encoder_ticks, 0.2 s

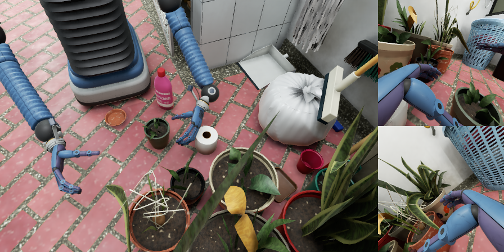R joints 26 18 -30 73 37 10 70, 812 -108 306, 54 83 -13, 84 -54 -1, 116, tips 15 -27 139, 23 111 142, 6 111 142, -11 111 137. L joints 19 14 1 59 100 -55 -45, 637 250 142, 0 -87 -50, -99 8 -13, 116, tips 15 31 136, 23 -115 140, 6 -115 140, -10 -116 135. Torso joints 148. Camera 1246 126 1080, -54 17 -83, 30 95 0
2344,2253,1704,2878,2472,2159,2850,116,15,-27,139,23,111,142,6,111,142,-11,111,137,2263,2209,2056,2720,3191,1418,1538,116,15,31,136,23,-115,140,6,-115,140,-10,-116,135,148

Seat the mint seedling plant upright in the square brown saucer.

2344,2253,1704,2878,2472,2159,2850,116,15,-27,139,23,111,142,6,111,142,-11,111,137,2265,2208,2051,2714,3188,1413,1530,116,15,33,135,23,-117,139,6,-117,139,-10,-118,134,148
